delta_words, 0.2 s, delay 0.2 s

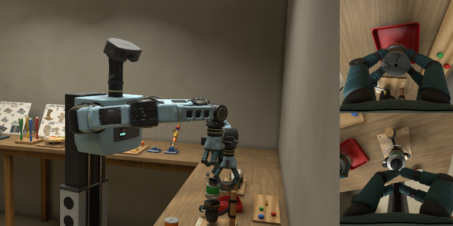R 179 383 1425, 1 100 0, -45 1 -89, 0, tips 1 0 133, 19 13 106, -19 12 106, -19 -13 105. L 265 509 1644, 0 100 0, 99 0 -16, 34, tips 18 25 130, 19 -25 131, -19 -25 131, -19 25 131. Base. Camera 614, 0 12 99, 100 -3 0

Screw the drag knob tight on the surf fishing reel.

R right 0 open 36t508468505i500523521m500524521r500476521 L right 0 close 15t500486496i502523492m502522492r502478492 B500500500
